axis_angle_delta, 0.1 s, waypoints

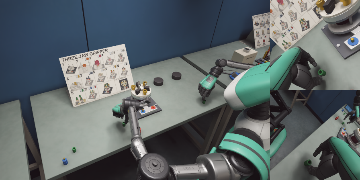R 361 -279 51, 0 0 -100, 13 99 0, 16, tips 15 25 124, 15 69 126, 6 44 74, -10 40 66, -21 39 60. L 616 189 50, 0 0 -100, -93 37 0, 16, tips 15 -25 124, 15 -69 126, 6 -43 74, -10 -40 66, -22 -39 60. Base. Camera 107 734 840, 49 -61 -62, -77 -64 2

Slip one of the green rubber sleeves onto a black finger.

right position: 0.0 0.0 0.1; rotation: -0.47 0.39 -0.80 0.2; gripper: 1.5; thumb: 0.0 0.0 0.0; index: 0.1 -0.1 0.0; middle: 0.0 0.0 -0.1; ring: 0.0 0.0 0.0; little: 0.0 0.0 0.0
left position: 0.0 0.0 -1.0; rotation: -0.27 -0.57 0.77 0.5; gripper: 1.6; thumb: -0.1 0.0 0.0; index: 0.0 0.0 0.0; middle: 0.0 0.0 -0.1; ring: 0.0 0.0 0.0; little: 0.1 0.0 -0.1
base: 0.1 0.1 0.0
